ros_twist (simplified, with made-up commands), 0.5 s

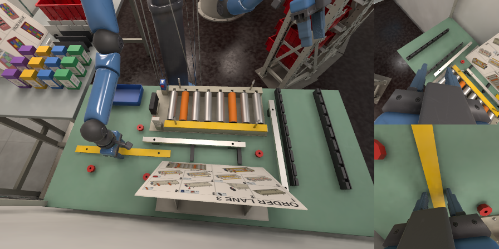R 507 -382 13, 0 0 -100, -94 34 0, 46. L 467 356 350, 61 22 -77, 34 -94 0, 47. Base. Camera 816 -119 730, -43 7 -90, 27 96 -6

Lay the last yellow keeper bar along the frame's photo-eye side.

right_twist: {linear: {x: 0.000, y: -0.002, z: -0.002}, angular: {x: 0.00, y: 0.00, z: 0.00}}
right_gripper: {position: 0.021}
left_twist: {linear: {x: 0.000, y: 0.000, z: 0.000}, angular: {x: 0.00, y: 0.00, z: 0.00}}
left_gripper: {position: 0.047}
cmd_vel: {linear: {x: 0.000, y: 0.000}, angular: {z: 0.000}}
